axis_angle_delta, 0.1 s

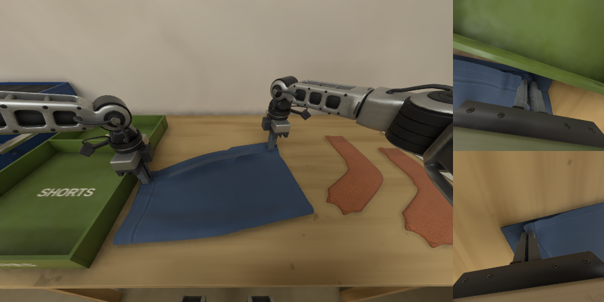R 575 -167 827, 0 0 -100, -100 -10 0, 3. L 417 238 828, 0 0 -100, 100 9 0, 7. Base. Head 0 40. Camera 125 0 1180, 76 0 -65, 0 -100 0

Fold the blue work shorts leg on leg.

right position: 0.0 0.0 -0.3; gripper: 0.3
left position: 0.0 0.0 -0.2; rotation: -0.24 -0.97 -0.01 0.1; gripper: 0.5
base: 0.0 0.0 0.0
